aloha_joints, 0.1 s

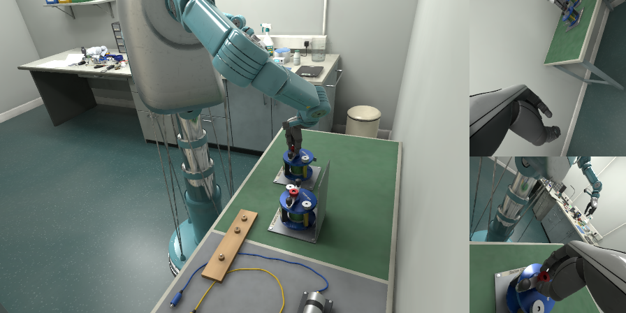R joints 6 76 -43 97 115 -47 -93, 274 -371 120, 0 0 -100, 13 99 0, 16, tips 15 31 124, 24 62 125, 6 62 125. L joints 44 67 -64 105 73 -35 -39, 459 298 210, 31 14 -94, -42 91 0, 11, tips 16 -28 124, 16 -65 125, 6 -43 74. Torso joints 490. Base. Camera -156 -1148 656, 23 81 -53, 94 -33 -9
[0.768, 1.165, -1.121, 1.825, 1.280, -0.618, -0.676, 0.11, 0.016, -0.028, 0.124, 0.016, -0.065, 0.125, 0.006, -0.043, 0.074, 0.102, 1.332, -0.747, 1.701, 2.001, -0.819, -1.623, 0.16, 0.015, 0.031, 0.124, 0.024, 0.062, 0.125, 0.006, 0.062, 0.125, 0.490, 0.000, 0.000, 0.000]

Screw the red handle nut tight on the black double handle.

[0.769, 1.164, -1.121, 1.824, 1.280, -0.618, -0.676, 0.11, 0.016, -0.028, 0.124, 0.015, -0.065, 0.125, 0.006, -0.043, 0.074, 0.106, 1.328, -0.747, 1.698, 1.998, -0.829, -1.631, 0.01, 0.017, 0.044, 0.120, 0.022, 0.055, 0.123, 0.006, 0.056, 0.123, 0.490, 0.000, 0.000, 0.000]
